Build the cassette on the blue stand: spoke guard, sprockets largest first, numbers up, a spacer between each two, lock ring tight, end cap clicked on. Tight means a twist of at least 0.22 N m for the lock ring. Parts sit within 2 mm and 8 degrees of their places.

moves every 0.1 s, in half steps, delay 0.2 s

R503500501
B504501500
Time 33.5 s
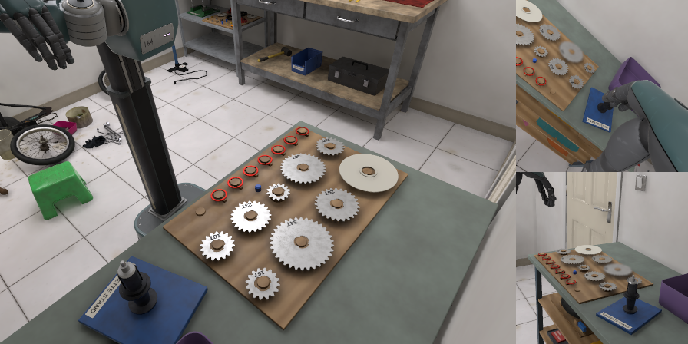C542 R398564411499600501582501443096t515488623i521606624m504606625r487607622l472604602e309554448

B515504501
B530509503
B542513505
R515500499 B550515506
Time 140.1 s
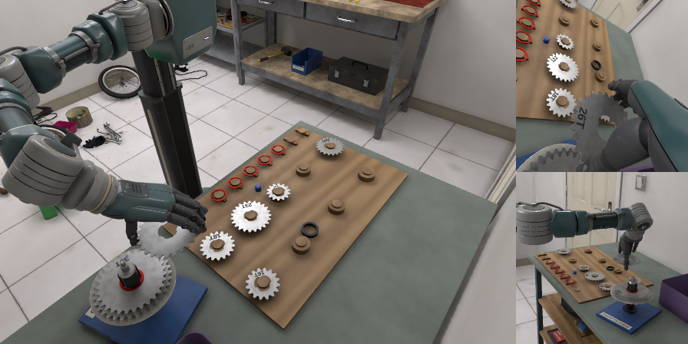C542 R451621346502600500593499538096t517497625i523625614m505613625r488612620l472604602e379572398

R438520468
R462526481
R483518493
R496506500
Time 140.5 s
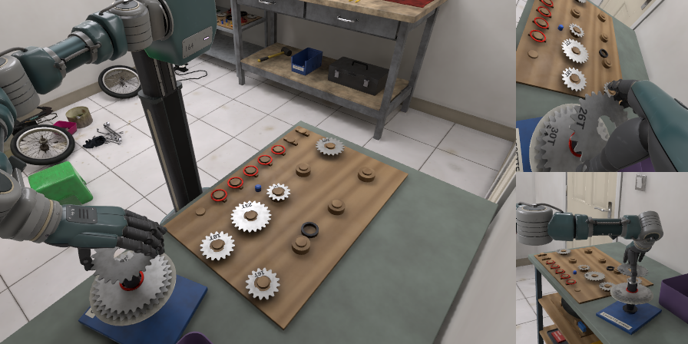C542 R436623338502600500591499540096t517497625i523625614m505613625r488612620l472604602e379572398

hold
hold
hold
hold
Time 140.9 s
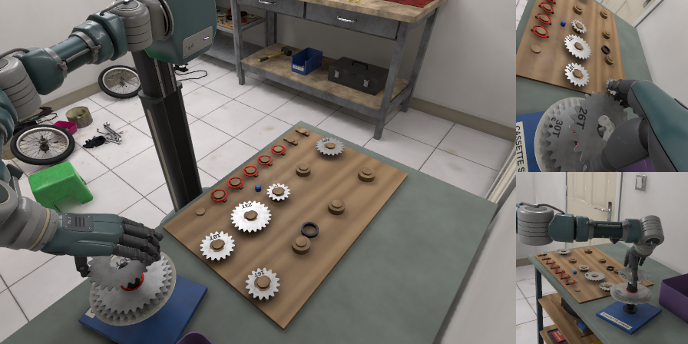C542 R434625336501600500591499541096t517497625i523625614m505613625r488612620l472604602e380573397

hold
R501496506
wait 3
R499506503497500499500
R499512503495500498500
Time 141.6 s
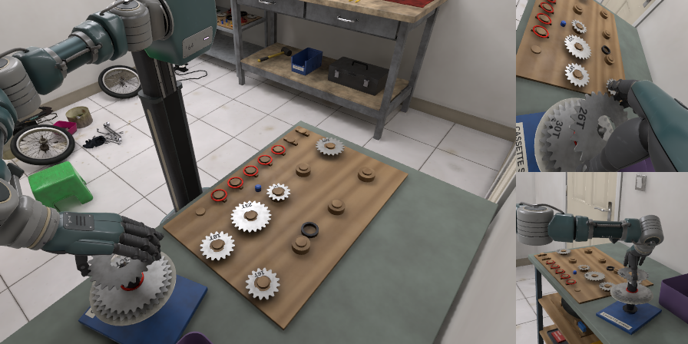C542 R434625337501600500591499541096t517497625i523625614m505613625r488612620l472604602e379573398

R499516503495500498500
R499516503495500498500
R499516503
R500514504497500499500
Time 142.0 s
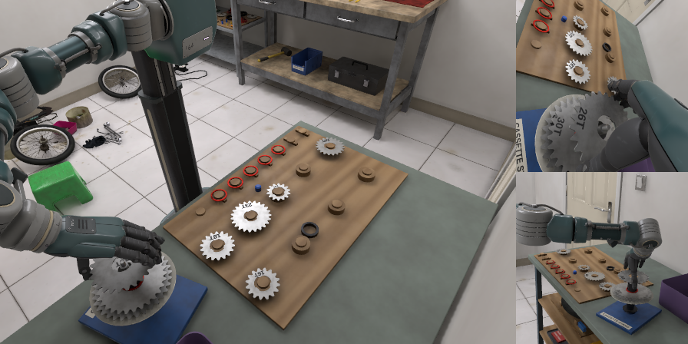C542 R434628336502600497591500541096t517497625i523625614m505613625r488612620l472604602e378573398

R500508504
hold
hold
hold
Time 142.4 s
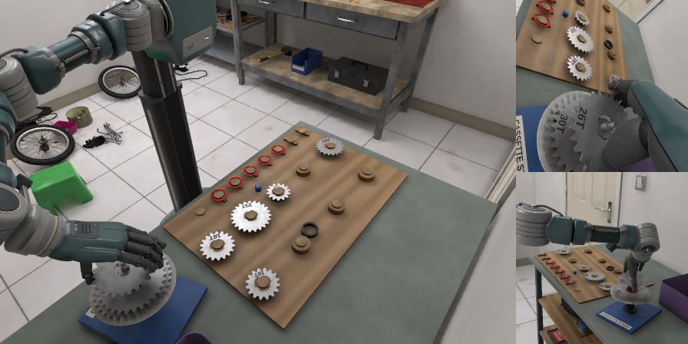C542 R434631336502600495591500541096t517497625i523625614m505613625r488612620l472604602e378573398

R502498504
R502502504
R500506504
R499508503
R499508503
R500508504
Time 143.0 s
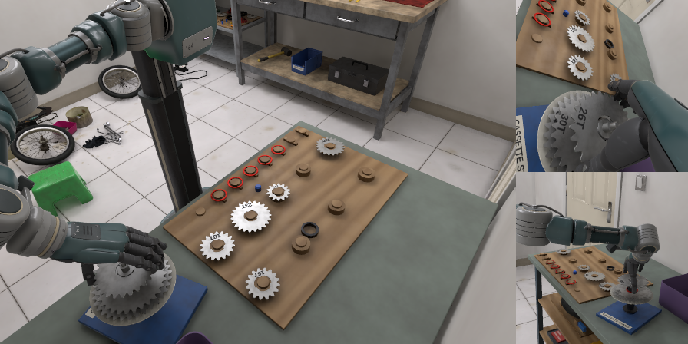C542 R434632336502600495591500541096t517497625i523625614m505613625r488612620l472604602e378573398

R500508504
R499506503
R499506503
R500508504
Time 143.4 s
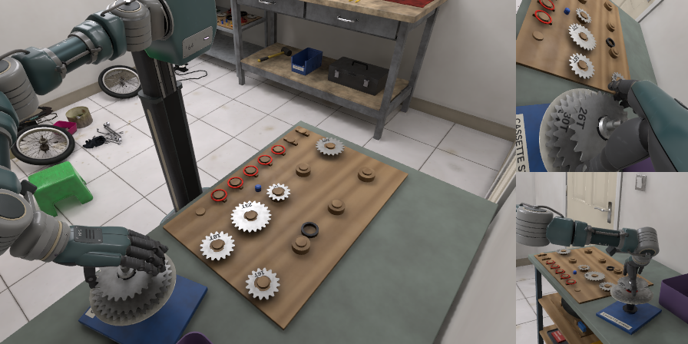C542 R434635336502600495591500541096t517497625i523625614m505613625r488612620l472604602e378573398

R500508504
R500508504
R499504503
hold
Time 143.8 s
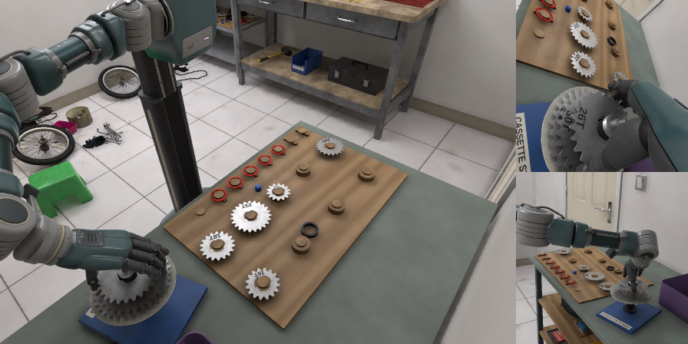C542 R434637336502600495591500541096t517497625i523625614m505613625r488612620l472604602e378574398

R499498503
hold
R500498504
Rt497494499i500499501m500513496r498514494
Rt496491498m500516494r498515493
Rt496489496m500516493r498515492
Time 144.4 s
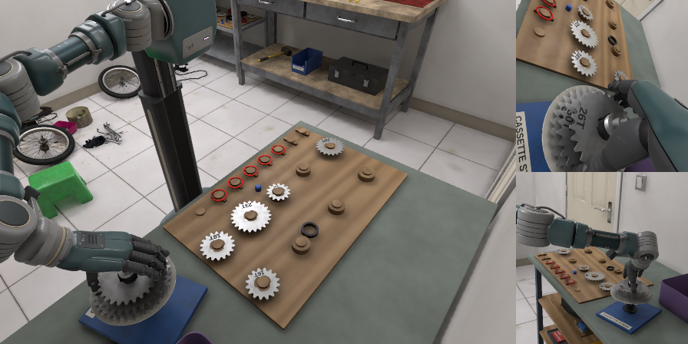C542 R434637336502600495591500541096t517497625i523625614m505613625r488612620l472604602e379574398

Rt498494498m500507497r499503497
Rt500499500m500499501r500497501
Rt500502501m500496503r500495503
Rm499496502
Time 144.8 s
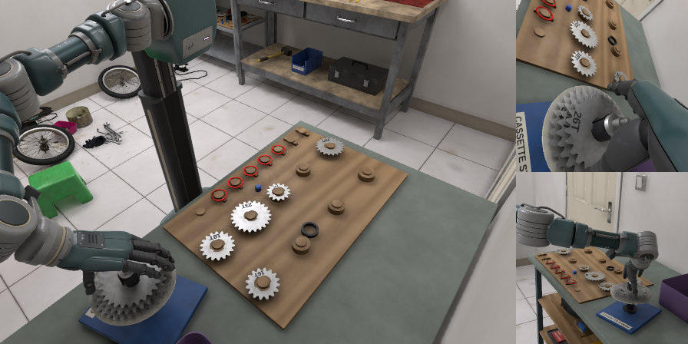C542 R434637336502600495591500541096t513486622i523624615m505630618r486628613l472604602e379574398

Rr500498501
hold
Rm500499500
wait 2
R499480503
R499460503
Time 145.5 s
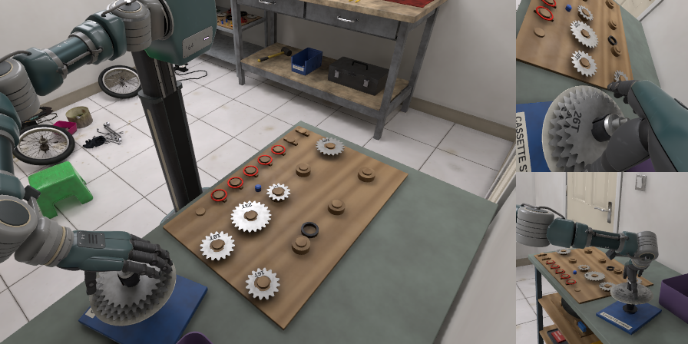C542 R434637336502600495591500541096t513488623i523624615m504625621r486622615l472604602e379574398

R498442505
R498434505
R498434505
R500444504
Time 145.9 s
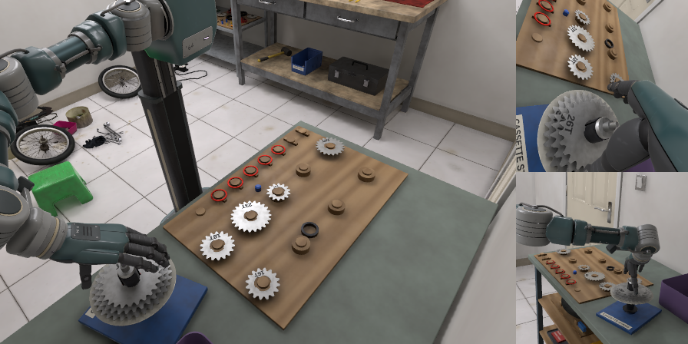C542 R434631336502600495591500541096t513488623i523624615m504625621r486622615l472604602e378573398

R500468504
hold
R500498504
hold
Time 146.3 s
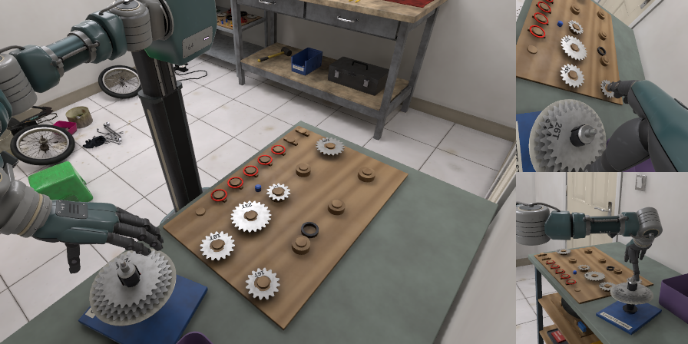C542 R434620336503600495591500540096t513488623i523624615m504625621r486622615l472604602e377572399

hold
Ri500498501m500499500r500498501
Rt501500500i500492505m501495502r500480505l501492503
Ri501487507m502488503r502439497l503463504
Rt502499500i501487506m502485504r504426467l506439483
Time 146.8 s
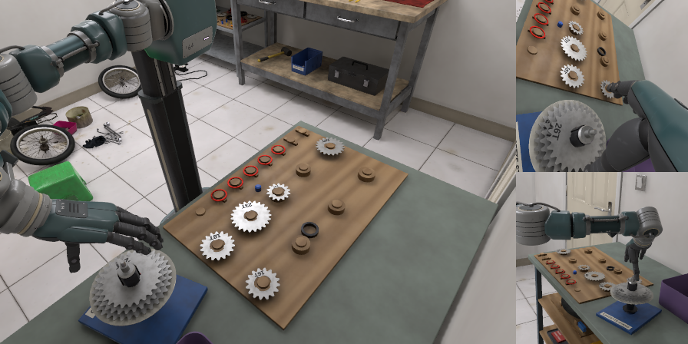C542 R434620336502600495591500541096t513488623i523621617m504624621r486620616l472604602e377572399

Rm501487502r504446448l505449461
Rr502479459l502475459
Rr501497483l501496475
Rl501499492
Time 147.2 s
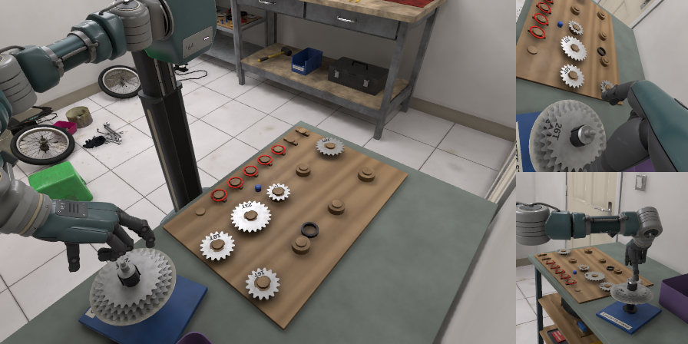C542 R434620336502600495591500541096t515488623i524607624m506609625r489543587l478543586e377572399

R502498508t500503501i500493502m500496501r500500496l501500495
R515496526t500508501i500487501m500491500
R529496551t500512501i500485501m500488500
R543496577t500512501i500489500m500488500
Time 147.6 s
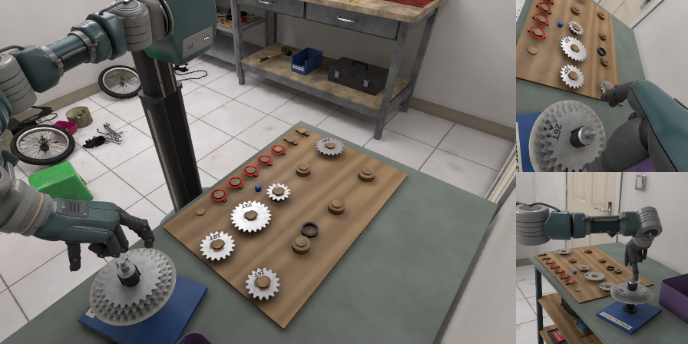C542 R435620337502600495591500541096t515489623i524602625m506604625r490540568l479538561e377572399

R553498592500500500500t500512500i500489500m500488500
R558502599501500502500t500511500i500495500m500489500
R561508599t500504500i500496500m501495500
R560516598t500504500i500498500m501497500
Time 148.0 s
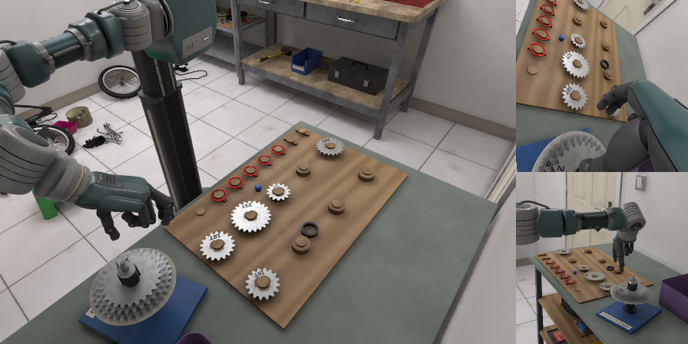C542 R443619350502600495591500541071t515503625i524587626m506590625r490540566l479539559e370570403

R557524597502502499500t500507500i500495500m500497500r500500499
R557528597t500501500i500499500m500499500
R558530594503502501500t500504500i500498500m500497500
R558532594t500499500i500502500m500501500
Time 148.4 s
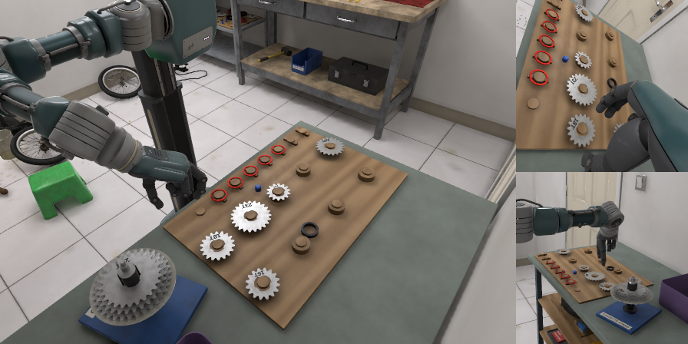C542 R457624373501600496592500540055t515512625i524581626m506583625r490540566l479539559e367569405

R558532594m500501500
R557530595502502499500m500501500
R557530595
R557532595500502500500
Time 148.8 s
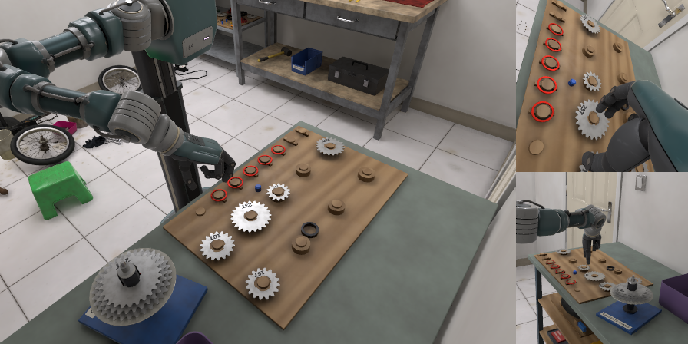C542 R469630392501600497592500539056t515512625i524583626m506583625r490540566l479539559e369570404

R558532594501502502500
R558532594
R558532594502502499500e565520469
R557532595502502499500
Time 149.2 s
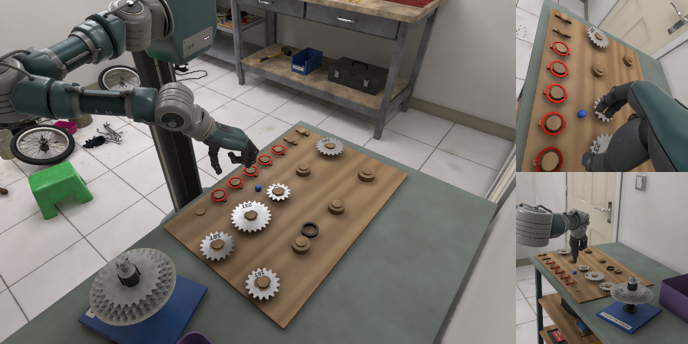C542 R481637412500600498592501538057t515511625i524583626m506583625r490540566l479539559e378574398

R558528594
R557532595501502502500
R556532593
R556532593502502499500
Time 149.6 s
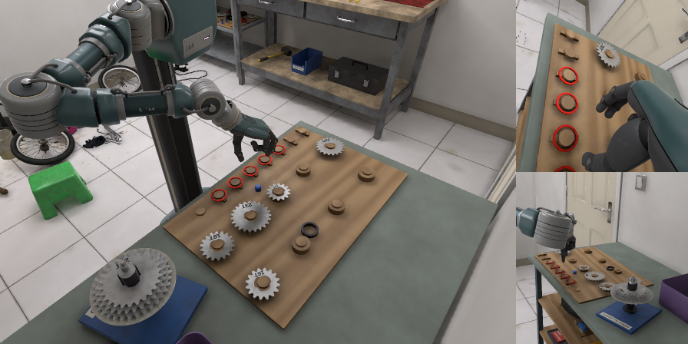C542 R493644431500600499593500538057t515511625i524583626m506583625r490540566l479539559e394579392

R555530591502502499500
R548526577
R536520561
R518510533
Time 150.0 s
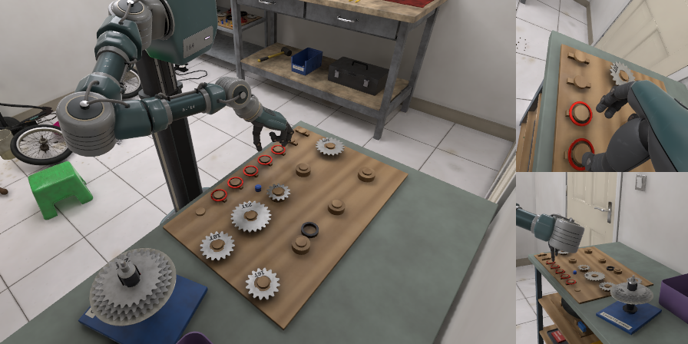C542 R505650450500600500593500537057t515511625i524583626m506583625r490540566l479539559e416589390

hold
hold
hold
hold
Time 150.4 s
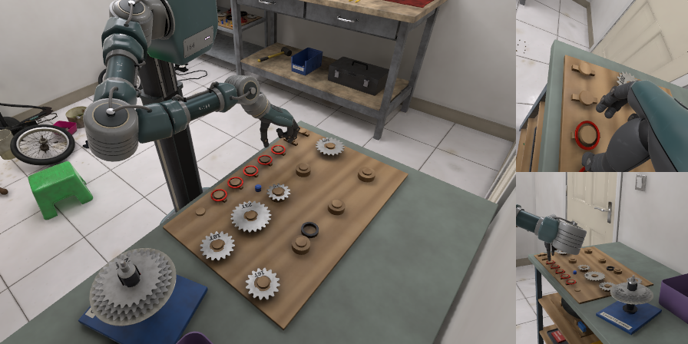C542 R508652456500600500593500536057t515511625i524583626m506583625r490540566l479539559e425594392

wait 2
R501502502
hold
R499500503
hold
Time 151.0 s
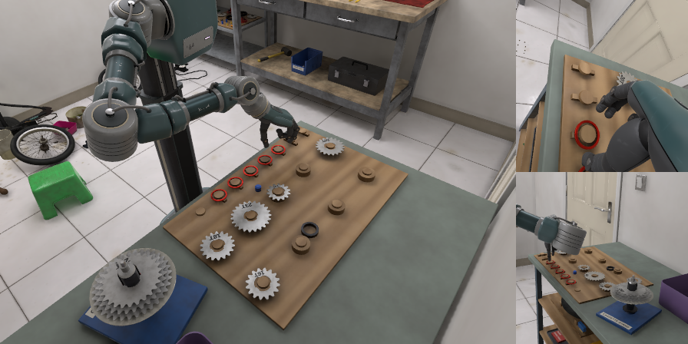C542 R509653455500600500593500536057t515511625i524583626m506583625r490540566l479539559e425595392

hold
R499516503500502500500
R500532504
R500538504
R499530503
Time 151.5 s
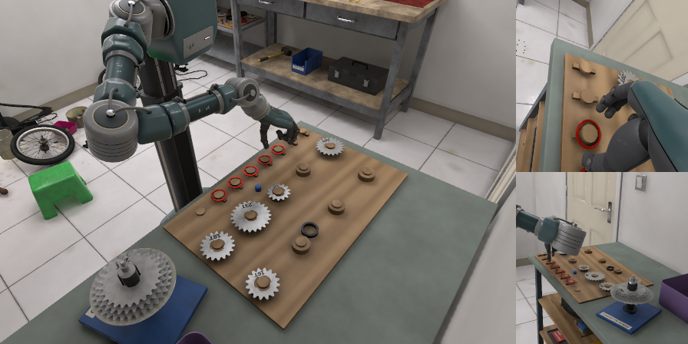C542 R508655456500600500593500536057t515511625i524583626m506583625r490540566l479539559e424595392

R499518503
Re499496498
R499500503
hold
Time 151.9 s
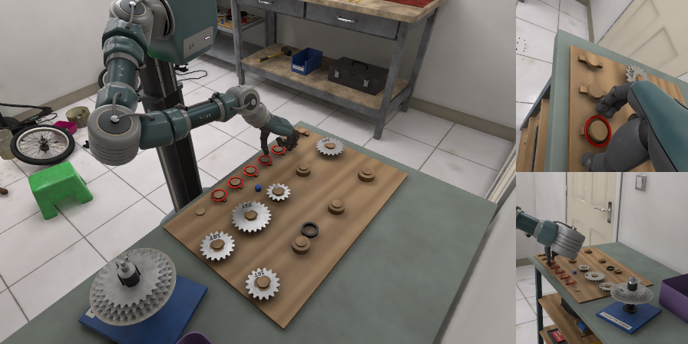C542 R508660456500600500593500536057t515511625i524583626m506583625r490540566l479539559e424598393

Rt500503500i500497500m500497500
Rt500508500i500492500m500492500
Rt500512500i500488500m500488500
Rt500503500i500499500m500499500
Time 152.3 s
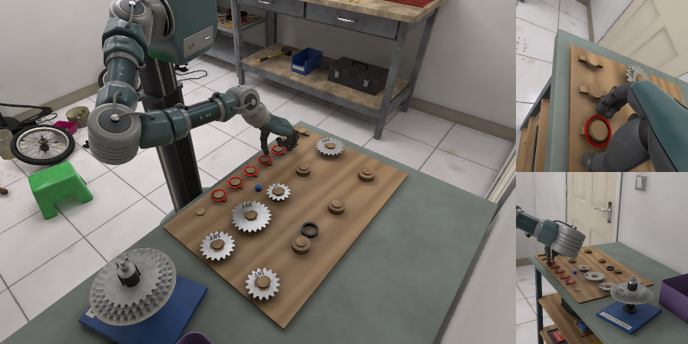C542 R508660456500600500593500536056t515512625i524583626m506582625r490540566l479539559e425598393

Rt500509498i499496499m500497499r500501498l500501499
Rt501513497i499494499m500494498r500500497l501500497
Rt501514497i499492499m500492498r500500497l501500497
Rr500500497l501500497
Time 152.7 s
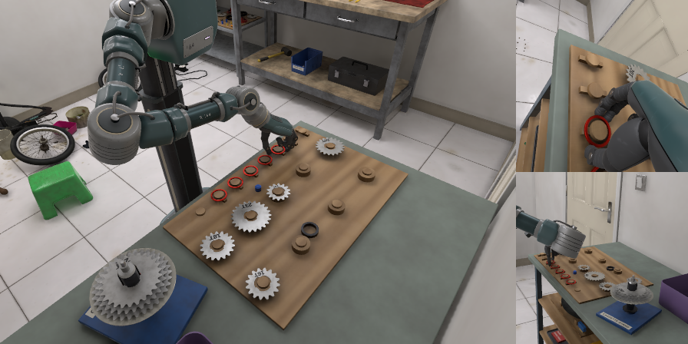C542 R508660456500600500593500536039t515521624i523575625m506575625r490540565l479539559e425598393

Ri500492499r500500497
Rr500500497l500500498
Rt501513498r500500497l500500498
R499496503
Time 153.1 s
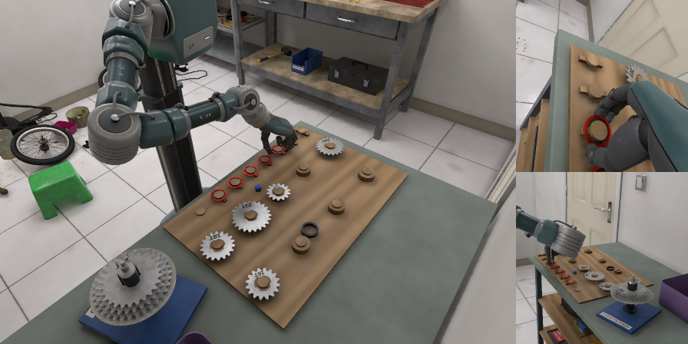C542 R508660456500600500593500536037t515522624i524574625m507573625r490540561l479539555e425598393

R496478497r500501498l500501498
R489456487500502500500
R475446461500504500500
R458450436500506500500r500501498l500501499
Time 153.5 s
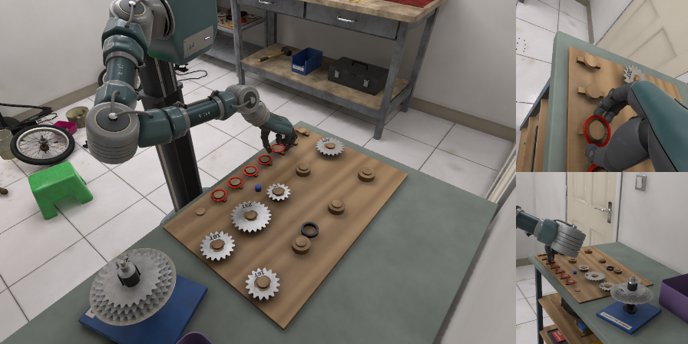C542 R508657455500600500594500535037t515522624i524574626m507573625r490540558l479540553e424597393

R448458419500506500500
R444464411500506500500
R444468411500506500500r499502499l500501499
R444468411500508500500
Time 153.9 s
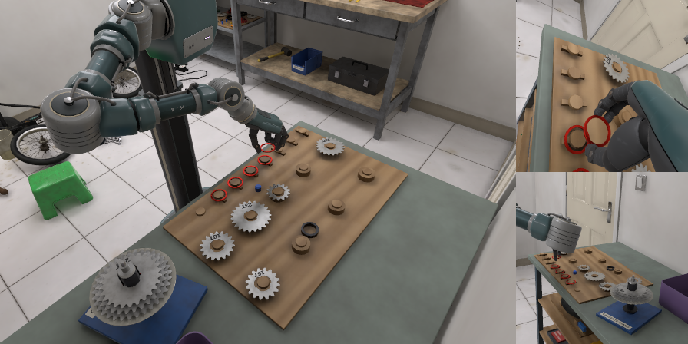C542 R499647440500600500595500532037t515522624i524574626m507573625r490541556l478541552e409587390

R444468411502508499500
R444466411502508499500
R444466411500508500500
R446468411501508502500
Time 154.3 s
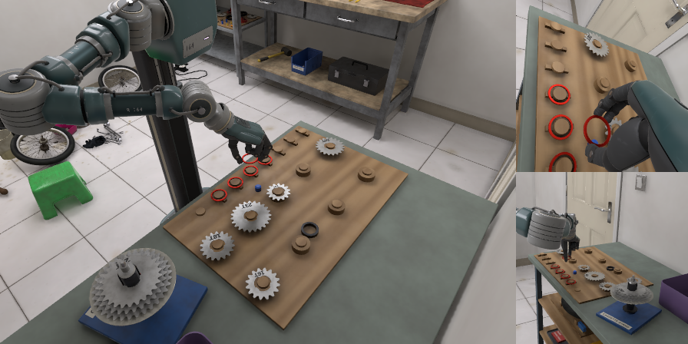C542 R487641421501600501597499526037t515522624i524574626m507573625r490543556l478542551e388578394

R444470411501508502500
R444468411500508500500
R444468411500508500500
R444466411500508500500e464490522
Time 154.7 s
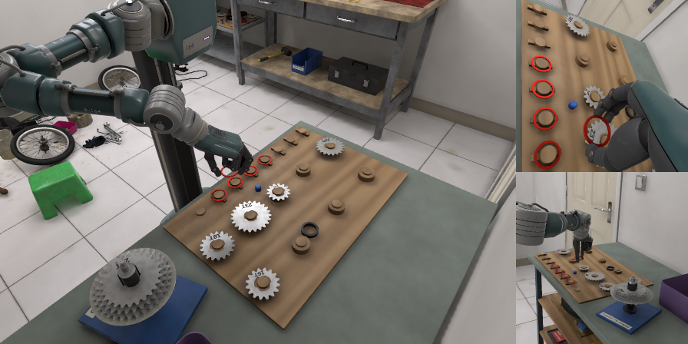C542 R476634402500600501598499520037t515522624i524574626m507573625r490543556l478542551e374572400

R444468411500508500500e472498520
R443466410500510500500
R444468411501510502500
R444468411500508500500
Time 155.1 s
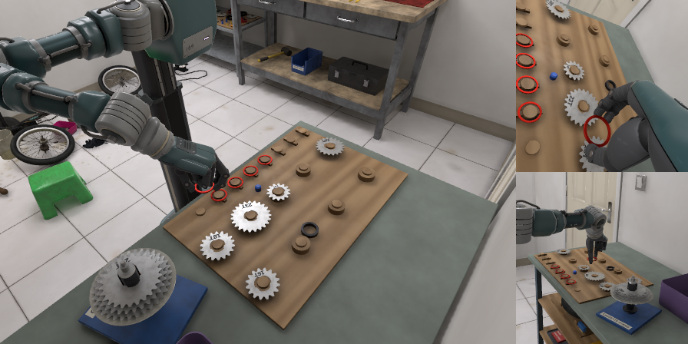C542 R466628384501600502599499515037t515522624i524574626m507573625r490543556l478542551e366570406

R446470411500508500500
R443472410500508500500
R443478410500506500500
R443482408500506500500
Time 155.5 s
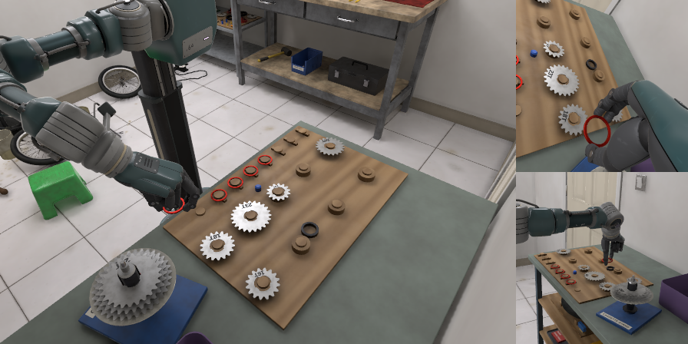C542 R453621362501600502600499507037t515522624i524574626m507573625r490543556l478542551e364569407

R445492409498506501500
R449504416498506501500
R462520439
R476528465500504500500
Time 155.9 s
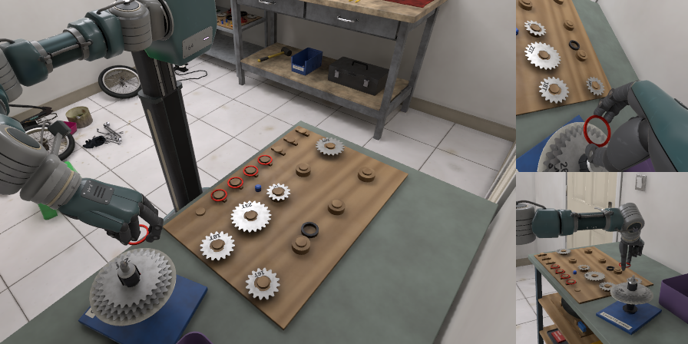C542 R441619343501600502600499503037t515522624i524574626m507573625r490543556l478542551e368570404

R489520485
hold
hold
hold
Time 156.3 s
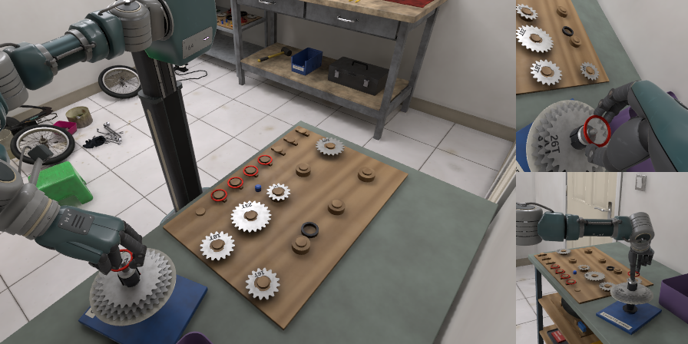C542 R436624335501600503600499501037t515522624i524574626m507573625r490543556l478542551e372571402

hold
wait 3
R501508506
R501520506
R500526504
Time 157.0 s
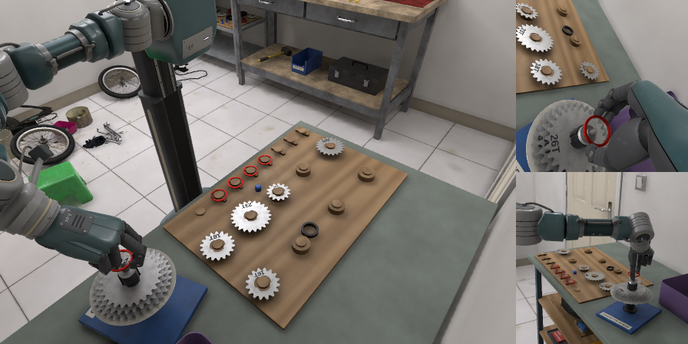C542 R436624335501600503600499501037t515522624i524574626m507573625r490543556l478542551e372571402

R501524502
R502514504
R500504504
hold
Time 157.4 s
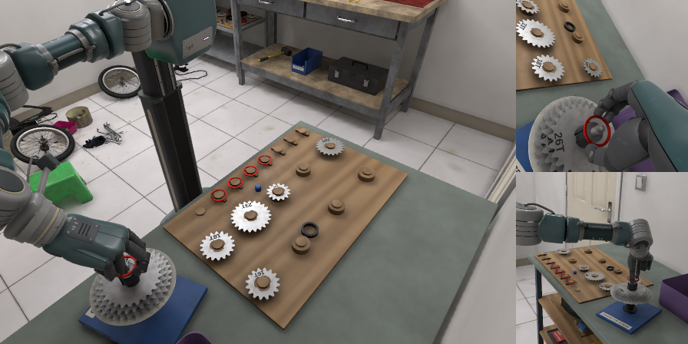C542 R436629335501600503600499501037t515522624i524574626m507573625r490543556l478542551e372571402

hold
R499498503
R499502503t502513497i498492498m500494499
R499506503
R499510503
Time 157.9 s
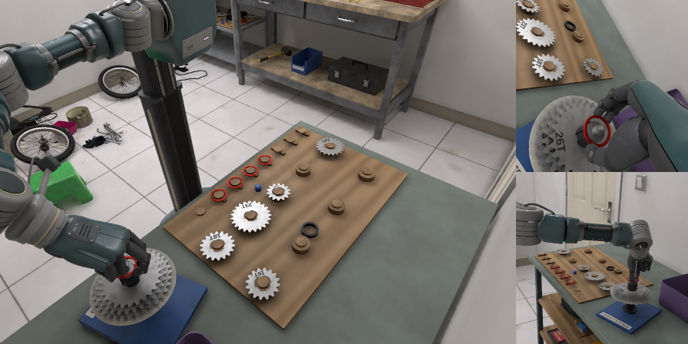C542 R436629335501600503600499501037t515522624i524574626m507573625r490543556l478542551e372571402

R501510502
R502508504
R500508504
R500508504
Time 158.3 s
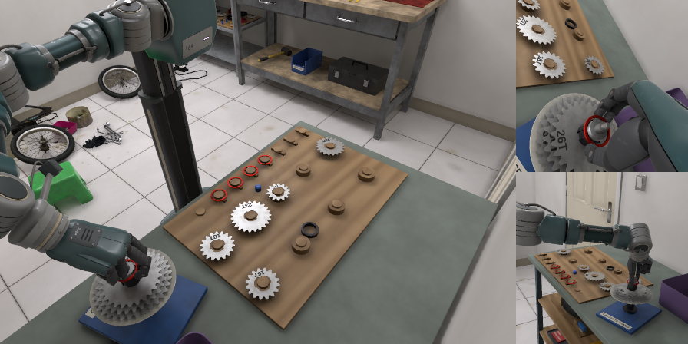C542 R436632335501600503600499501037t516522624i523573625m507573625r490543556l478542551e373572401

R499510503
R499510503
R500510504
R500508504
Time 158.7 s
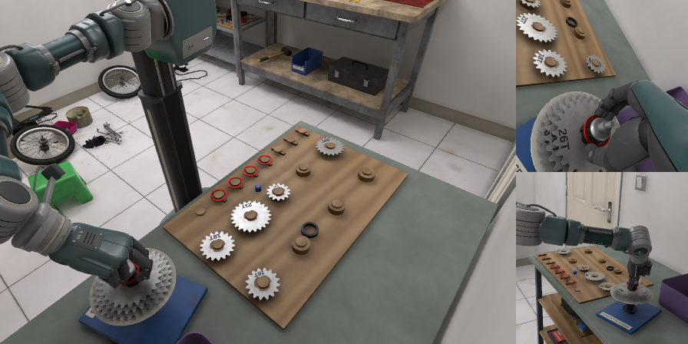C542 R436634335501600503600499501037t516522624i523573625m507573625r490543556l478542551e373572401

R500508504
hold
Rt500513498
hold
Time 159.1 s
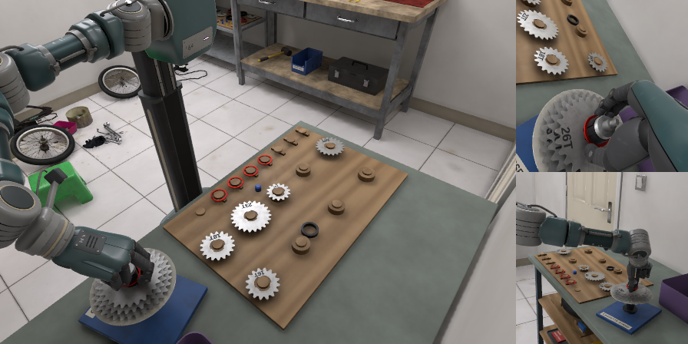C542 R436636335501600503600499501037t516522624i523574625m507573625r490543556l478542551e373572401

hold
Rt500507499i500496500m500497500
Rt501500500i500501500m500499500
Rt500499500m500501500
